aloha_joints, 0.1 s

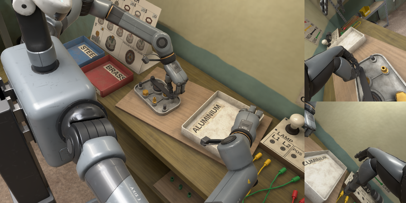R joints -16 85 -2 113 -58 11 129, 541 -287 196, 49 19 -85, 73 45 52, 96, tips 17 -13 122, 29 106 123, 6 107 125, -18 107 121. L joints 73 60 -91 90 -58 38 125, 526 63 70, -1 1 -100, -20 98 2, 4, tips 16 -33 123, 25 -59 125, 6 -47 122, -14 -43 56. Torso joints 766. Camera -61 -655 969, 39 58 -72, 84 -54 2
[1.267, 1.050, -1.596, 1.577, -1.015, 0.657, 2.187, 0.04, 0.016, -0.033, 0.123, 0.025, -0.059, 0.125, 0.006, -0.047, 0.122, -0.014, -0.043, 0.056, -0.282, 1.478, -0.030, 1.974, -1.007, 0.190, 2.254, 1.00, 0.017, -0.013, 0.122, 0.029, 0.106, 0.123, 0.006, 0.107, 0.125, -0.018, 0.107, 0.121, 0.766]

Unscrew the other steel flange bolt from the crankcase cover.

[1.499, 1.088, -1.875, 1.707, -1.155, 0.380, 2.695, 0.00, 0.021, -0.047, 0.119, 0.024, -0.047, 0.121, 0.006, -0.048, 0.121, -0.013, -0.043, 0.056, -0.281, 1.476, -0.027, 1.971, -1.010, 0.194, 2.257, 1.00, 0.017, -0.013, 0.122, 0.029, 0.106, 0.124, 0.006, 0.107, 0.125, -0.018, 0.107, 0.121, 0.765]
